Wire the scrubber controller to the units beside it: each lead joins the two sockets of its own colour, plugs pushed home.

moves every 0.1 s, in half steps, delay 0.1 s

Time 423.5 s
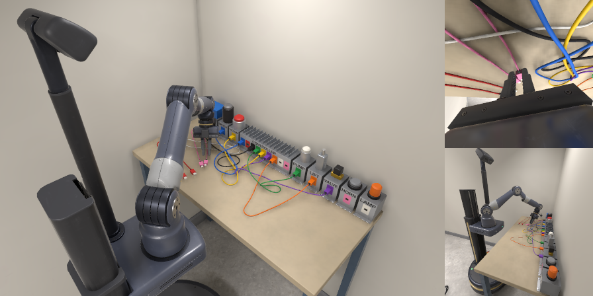C536 R476725542497591458600500492016e462629496

R495512497
R489502499501498502527
R492498499
R496498498500500500500
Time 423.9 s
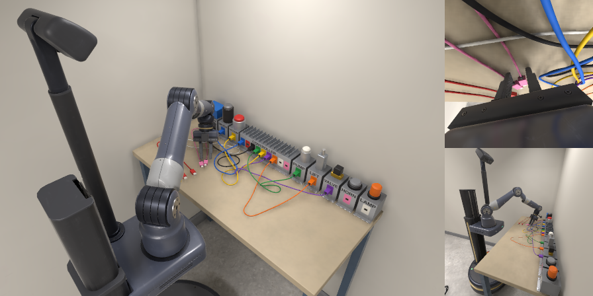C536 R475728542496591458600501493040e461629497

hold
hold
hold
R505496493500492500480
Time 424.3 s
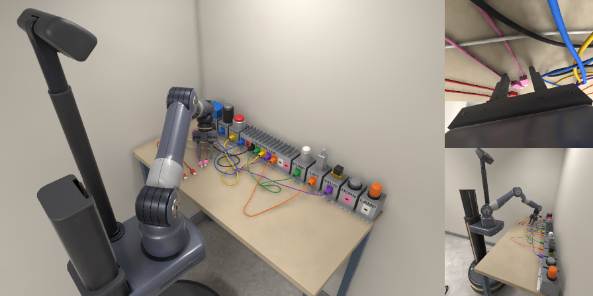C536 R475728542496591458600501492044e461630497

R511496491500486497500
R506498492500490497500
R502498493
R499498487
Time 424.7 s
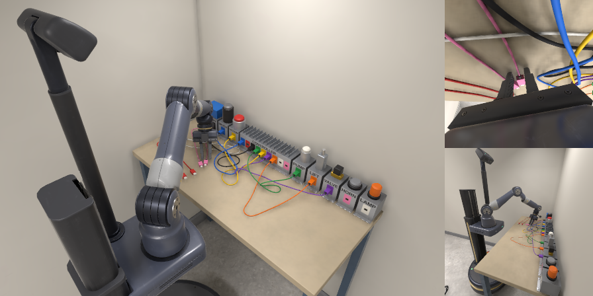C536 R476728541500591458600500499024e461628496

R499498477
R499498472
R500498473
R498498483
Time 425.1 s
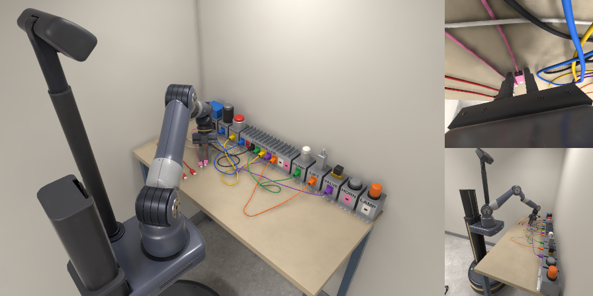C536 R476728536500591458600500499024e461625494

R499498493
hold
hold
R500498497500500500476
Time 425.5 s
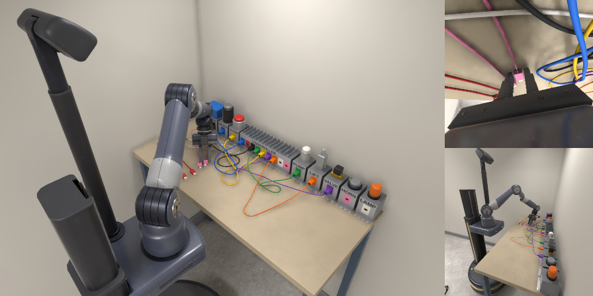C536 R476728535500591458600500499024e461624494

hold
hold
hold
hold
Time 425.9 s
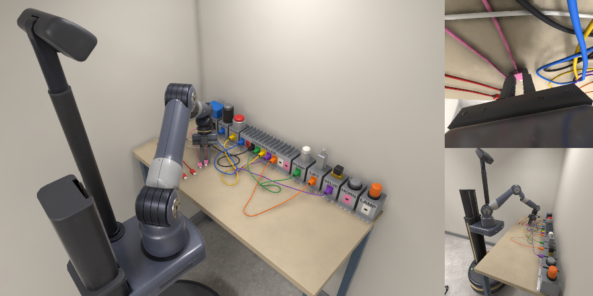C536 R476728535500591458600500499017e461624494

hold
R500486497
R500470497
R499446498
R502428499500498500500
